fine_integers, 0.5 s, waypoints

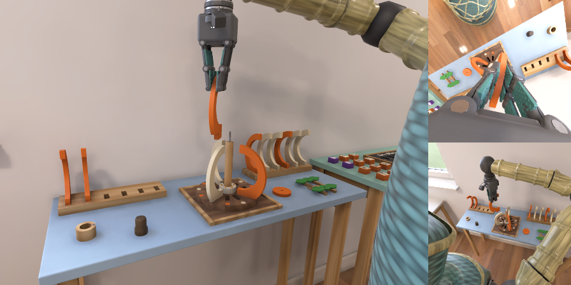R 610 -54 337, 1 -1 -100, 79 61 0, 11. Camera 106 321 348, 78 -58 -24, -59 -81 3
61022,-5389,33726,13834,28102,-30,1140

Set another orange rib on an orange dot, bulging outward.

58429,-8697,25688,10380,29640,-206,0
